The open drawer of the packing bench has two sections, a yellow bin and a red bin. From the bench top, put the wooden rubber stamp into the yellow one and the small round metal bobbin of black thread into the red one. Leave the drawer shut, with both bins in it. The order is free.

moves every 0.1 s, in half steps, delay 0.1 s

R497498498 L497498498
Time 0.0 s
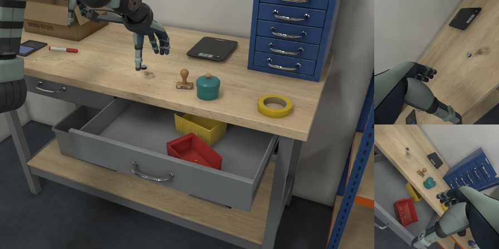C535 R476599459500600501540500592081t513490603i518589604m503590605r489590602e412536449 L407613564500600500461500408081t513510603i518411604m503411605r489410602e334557515

R497502498 L497502498
R496514499e502516501 L496514499e503518500
R496530499e502534501 L496530499e503536500
R497544500e503546502 L496544499e502548501
R498552499e506546505 L498552499e502550504
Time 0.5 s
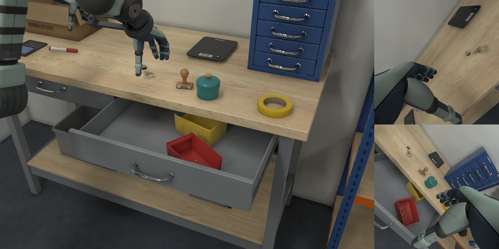C535 R476604459500600501540500592081t513490603i518589604m503590605r489590602e412539450 L407617564500600500461500408081t513510603i518411604m503411605r489410602e334560515

R497552498e506544505 L498552499e502548504
R497544498e503544502 L497546498e502546501
R497538498e500544500 L496538499e501544498
R496538499e500544500 L496538499e503546500
R496538499e502544501 L497540498e503546500
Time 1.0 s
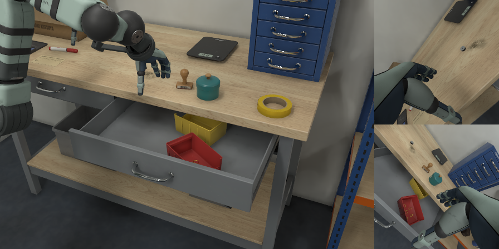C535 R476616459500600501540500591081t513490603i518589604m503590605r489590602e412551450 L407630564500600500461500408081t513510603i518411604m503411605r489410602e334572515

R497542500e502544501 L497544498e503546500
R498540499e502544501 L497540500e503544500
R498532499e500542497 L497532498e502544497
R497516498e498530496 L497516498e504530495
hold
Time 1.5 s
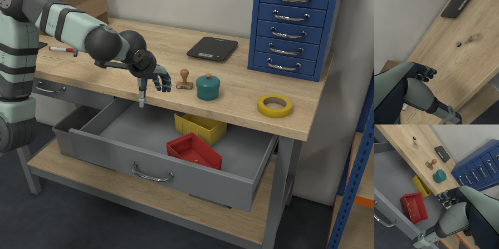C535 R476626459500600500540500591081t513490603i518589604m503590605r489590602e412562450 L407640564500600500460499408081t513510603i518411604m503411605r489410602e334583515

hold
hold
hold
R499504502
R503520502t500503501i500497501m500496500r500496500e509502502
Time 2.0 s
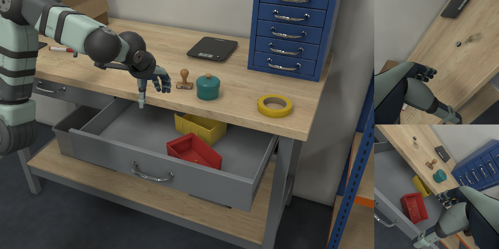C535 R476626459500600500540500592081t513490603i518589604m503590605r489590602e412563449 L407640564500600500461500408081t513510603i518411604m503411605r489410602e334584515

R509544504t500507501i500493501m500493500r500493500e517504501
R517570511t500510501i500490501m500490500r500490500e536514509
R522588514t500511500i500490500m500489500r500490500
R525598517t500506500i500496500m500498500r500494500
R525602517t500509500i500496500m500497500r500495500
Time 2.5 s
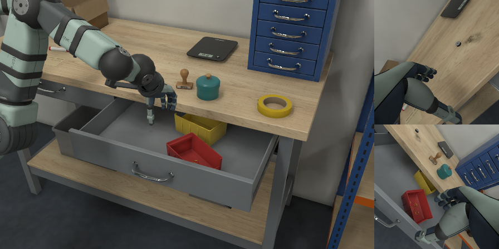C535 R481642462499600501540500592064t513501605i518577605m503578605r490578602e418566451 L407640564500600500461500408081t513510603i518411604m503411605r489410602e334584515

R526604515t500501500i500499500r500499500
R525602514498500499500t500502500i500496500m500495500r500497500
R525600514t500503500i500499500m500499500
R522598514t501518499i500492500m500496500
R516590509t500501500i500499500m500499500
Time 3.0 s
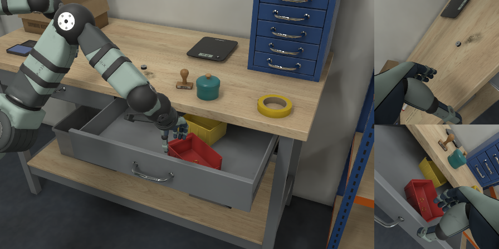C535 R488670466499600500540501592055t513507605i518574606m503575605r490574602e436577456 L407640564500600500461500408081t513510603i518411604m503411605r489410602e334584515

R505582504t500496500m500498500
R498566493e541546506
R491550486
R488528476
R483508467
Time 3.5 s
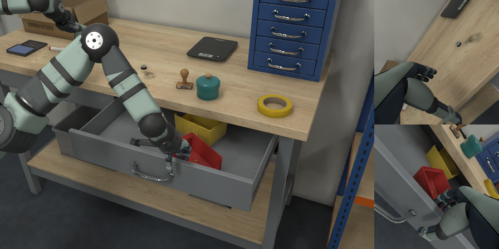C535 R489688466500600500540500592054t513507605i518573606m503573605r490574602e448589457 L407640564500600500461500408081t513510603i518411604m503411605r489410602e334584515

R475498451
R468498433i500497500m500497500
R462498421i500494500m500494500r500495500
R464498422500500500500i500493500m500493500r500494500 L494496495
R468498433i500493500m500493499r500494500e508496456
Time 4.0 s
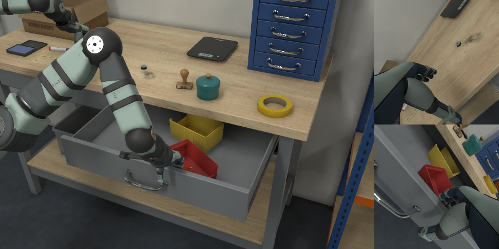C535 R484689452500600500540500592058t513506605i517576605m503576606r489576602e450589450 L407640564500600500460499408081t513510603i518411604m503411605r489410602e334584515

R474496448i500493500m500493499r501494500e502490454 L496500499
R479496461e499492464
R483498469e503498477
R489498479m501497500
Rr500498500
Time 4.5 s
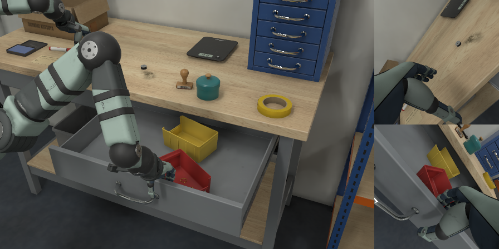C535 R479689442501600500540499592053t513506605i517572605m503572605r490572602e451587440 L407640564500600500461499408081t513510603i518411604m503411605r489410602e334584515

Rr500499500
hold
R497494498
R501480508i501498501
R505462519m500498500r499500500
R508442536500502500500i500500501m500501500r500501500
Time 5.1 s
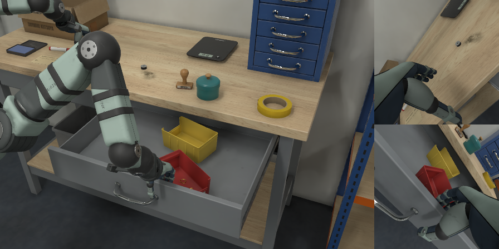C535 R479687442500600500540500592052t513506605i518570605m504571605r490571602e451586441 L407640564500600500461500408081t513510603i518411604m503411605r489410602e334584515

R508430552502504501500i500502500r500502500
R510438573504506501500m500503500 L497500500
R512454590504508501500i500502499
R512464600504508501500
R511466601506510499500
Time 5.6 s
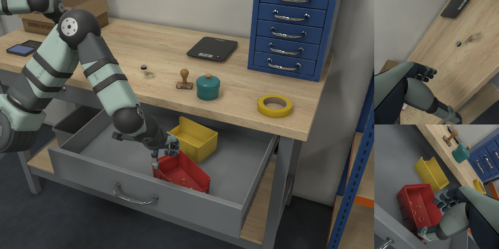C535 R482673458499600502544499590053t513506605i518572606m504572605r490573602e439578452 L407640564500600500461500408081t513510603i518411604m503411605r489410602e334584515

R511466601506510499500
R511466601506510499500e460502555
R511464601506510499500e461504551
R511464601506510499500e463506545
R511464601507508500500e468508539
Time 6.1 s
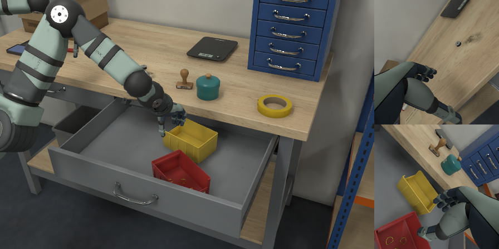C535 R486665485499600506551495586054t513506605i518573605m504573605r490573602e427576466 L407640564500600500461500408081t513510603i518411604m503411605r489410602e334584515

R511466598507508500500
R512466600504510501500
R511466601506510499500
R510464603506510499500
R511466598506510499500
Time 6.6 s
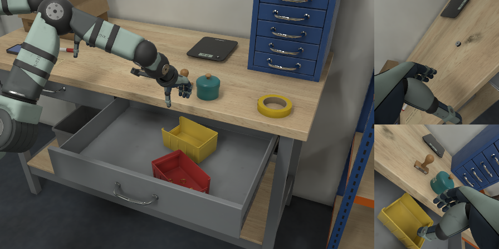C535 R489656512499599511558492581054t513506605i518573605m504573605r490573602e420579474 L407640564500600500461500408081t513510603i518411604m503411605r489410602e334584515

R512464600506510499500
R511466598507510500500
R511466601507510500500
R512470600506510499500
R511476598506510499500
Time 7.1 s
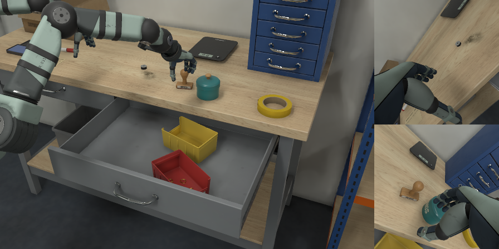C535 R493648538499599515565489575054t513506605i518573605m504573605r490573602e420584480 L407640564500600500461500408081t513510603i518411604m503411605r489410602e334584515

R508488592507510500500
R506508562507510500500
R501524531
R498520509
hold
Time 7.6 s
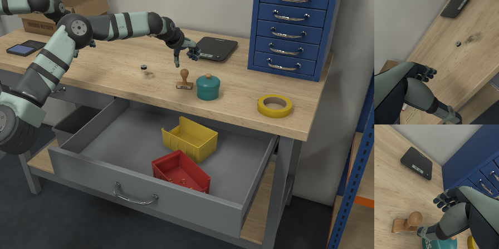C535 R495648558500598519571486569054t513506605i518573605m504573605r490573602e426593485 L407640564500600500460500408081t513510603i518411604m503411605r489410602e334584515

hold
R497498498500502500500
hold
hold
hold
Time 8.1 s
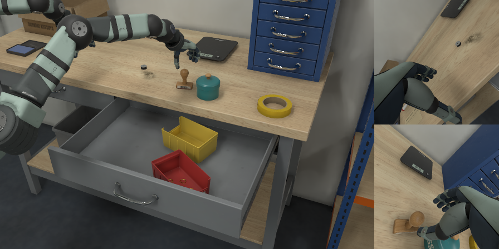C535 R495649558500598520572486568054t513506605i518573605m504573605r490573602e426593485 L407640564500600500461500408081t513510603i518411604m503411605r489410602e334584515

hold
R495496496
R494494495
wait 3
R494512501t500503500i500496500m500497500r500497500
R492528504t500506500i500493500m500493500r500493500
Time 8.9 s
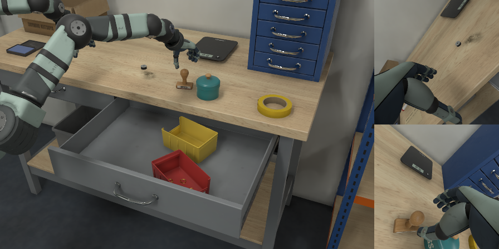C535 R495648558500598520572486568054t513506605i518573605m504573605r490573602e425593485 L407640564500600500461500408081t513510603i518411604m503411605r489410602e334584515

R491540508t500509500i500490500m500490500r500490500
R494542508t500511500i500489500m500489500r500489500
R495538506t500511500i500489500m500489500r500489500
R498528503t500510500i500489500m499489500r500489500
R497514500t500510500i500495500m499495500r500495500
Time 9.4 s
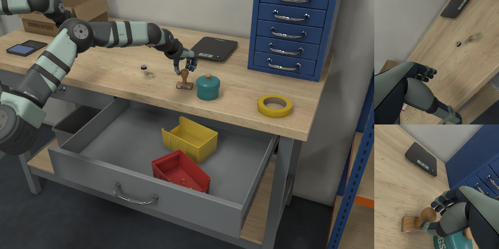C535 R494658560500598520572486568029t513518605i518559605m504560605r490560602e425597488 L407640564500600500461500408081t513510603i518411604m503411605r489410602e334584515

Rt500503499i499499499m500499499r500496500
Rt500509497i499496498m501498498
Rt501515495i499491497m501495497
Rt501516495i500490497
R497504498i500490498m500494499r500499500
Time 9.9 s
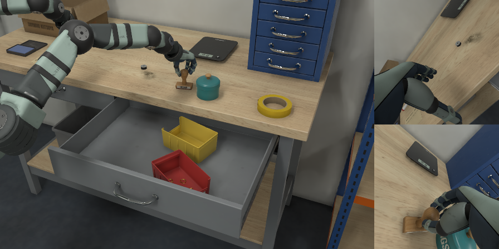C535 R494659560500598520571486568024t513521604i518557605m504558605r490552602e425598488 L407640564500600500461500408081t513510603i518411604m503411605r489410602e334584515

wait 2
R498508499t500508499i499495499m500497499
R497510500t500501500i500500499m500500499r500501500
Rt500499500i500501500m500501500
Ri500501500m500501500r500502500
Ri500501500m500501500r500502500
Rt500499500i500501500r500502500
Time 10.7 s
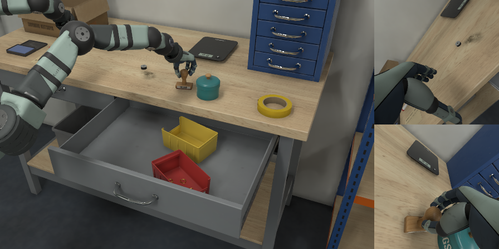C535 R494661560500598520572486568027t513519604i518558605m503559605r490553602e425599489 L407640564500600500461500408081t513510603i518411604m503411605r489410602e334584515

R495494496t500496500i500504500m500504500r500504500
hold
hold
Rr500503500
Rt500503500i499498500m500498500r500498500
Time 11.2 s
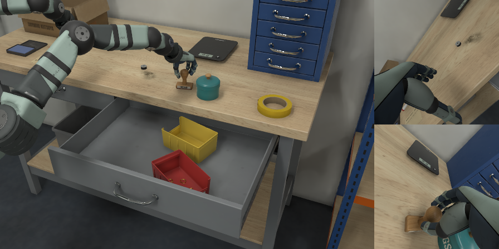C535 R494660560500598520572486568034t513516604i518562605m503563605r490557602e425598489 L407640564500600500461500408081t513510603i518411604m503411605r489410602e334584514

Rt500506500i499495500m500495500r500494500
Rt500509500i500491500m500491500r500494500
Rt499510500m500490500r500496500
Rt499500500i500499500m501500500r500499500
Rt500507498i499498499m501500499r500501500
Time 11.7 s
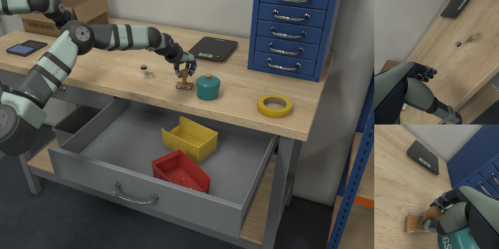C535 R494661560500598520572486568024t513521605i518556606m503557606r490552602e425598489 L407640564500600500461500408081t513510603i518411604m503411605r489410602e334584515

Rt501514496i499495498m500498498
Rt502517495i499492498m500495498
Ri500492498
Rt501515496i500490498m500492498r500498500
Ri500489497
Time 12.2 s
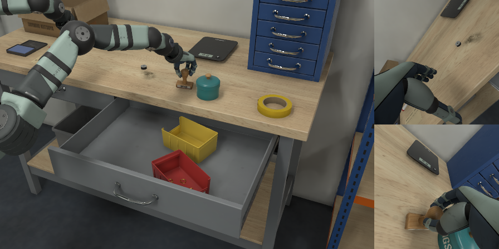C535 R494661560500598520572486568021t513524604i517557605m503558605r490553602e425599489 L407640564500600500461500408081t513510603i518411604m503411605r489410602e334584515

hold
Rt500512496m501491497r500497499
Rt499503499i500500501m501497499
Ri500500501m500499501r500498499
Rt500501500i500498500m500500501
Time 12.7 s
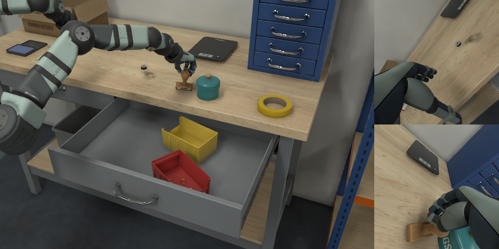C535 R494661560500598520572486568000t514537601i517547603m504550603r490550602e425598489 L407640564500600500461500408081t513510603i518411604m503411605r489410602e334584515

Rt499491504i500504502m500502502r500502501
Rt499493503i500504501m500501501
Rt499493503
Ri500502500r500501500
R496490499t500494500i500505500m500503500r500504500
